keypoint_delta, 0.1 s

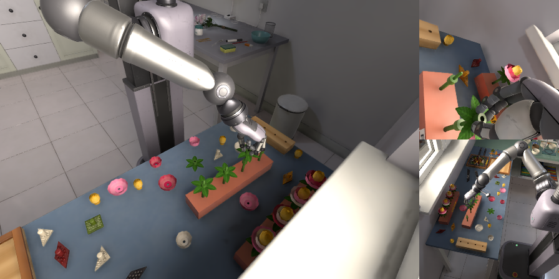R 131 410 385, 0 100 0, 97 0 -25, 8, tips 12 28 104, 20 49 105, 5 50 105, -8 35 52. Base. Camera 549, 4 70 71, 100 -6 0

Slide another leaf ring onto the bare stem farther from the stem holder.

R500501501508500497492500502t500503499i500499500m500498500r500500500 B500500500
